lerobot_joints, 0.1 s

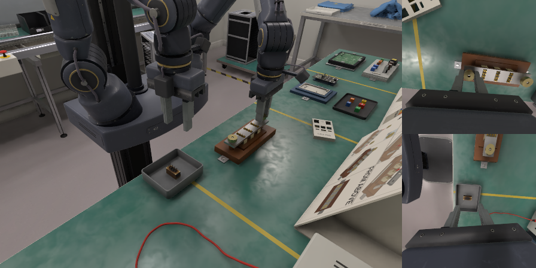R joints -56 18 -47 110 -8 61 94, 387 -168 156, 0 0 -100, 99 16 0, 43. L joints -1 34 19 106 -37 55 -134, 437 121 62, 0 0 -100, 5 -100 0, 23. Torso joints 497. Base. Camera 741 -479 461, -55 60 -59, 74 68 0
{"right_j1.pos": -55.9, "right_j2.pos": 17.8, "right_j3.pos": -47.4, "right_j4.pos": 109.9, "right_j5.pos": -7.8, "right_j6.pos": 61.3, "right_j7.pos": 94.1, "right_grip.pos": 39, "left_j1.pos": -0.8, "left_j2.pos": 33.6, "left_j3.pos": 19.5, "left_j4.pos": 105.6, "left_j5.pos": -37.0, "left_j6.pos": 55.3, "left_j7.pos": -134.5, "left_grip.pos": 21, "t1.pos": 496.8, "forward.pos": 0.0, "left.pos": 0.0, "turn_left.pos": 0.0}

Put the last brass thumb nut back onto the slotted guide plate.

{"right_j1.pos": -55.9, "right_j2.pos": 17.8, "right_j3.pos": -47.4, "right_j4.pos": 109.9, "right_j5.pos": -7.8, "right_j6.pos": 61.3, "right_j7.pos": 94.1, "right_grip.pos": 39, "left_j1.pos": 3.3, "left_j2.pos": 34.5, "left_j3.pos": 25.0, "left_j4.pos": 105.8, "left_j5.pos": -40.5, "left_j6.pos": 56.7, "left_j7.pos": -157.4, "left_grip.pos": 16, "t1.pos": 496.8, "forward.pos": 0.1, "left.pos": -0.1, "turn_left.pos": 0.0}
